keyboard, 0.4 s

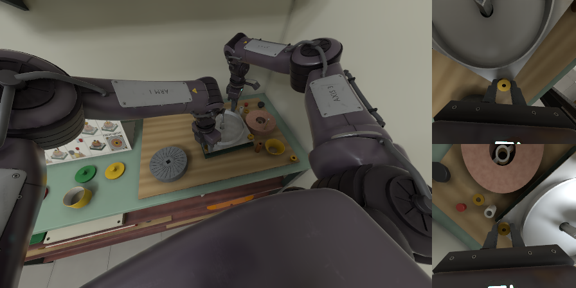R 95 502 593, 0 100 0, -36 0 -93, 26. L -36 502 339, 0 100 0, 71 0 -70, 28. Base. Head -25 54. Camera 1441, 0 82 58, 100 0 0

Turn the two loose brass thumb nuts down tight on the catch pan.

R> e46 x26 L> e46 x28
